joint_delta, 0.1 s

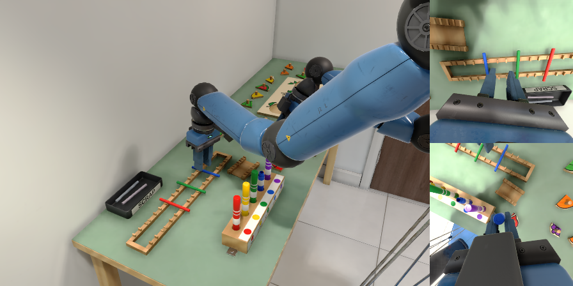R joints -12 10 103 20 -93 -43, 530 -41 149, 24 40 -89, 86 -51 0, 17. L joints -6 33 60 -3 -91 15, 633 165 81, 4 4 -100, -15 99 3, 26. Torso joints 707. Base. Camera -61 659 707, 66 -52 -54, -62 -78 -1

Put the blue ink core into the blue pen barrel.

R499500500500500500483 L465490499513507651500 B500500500
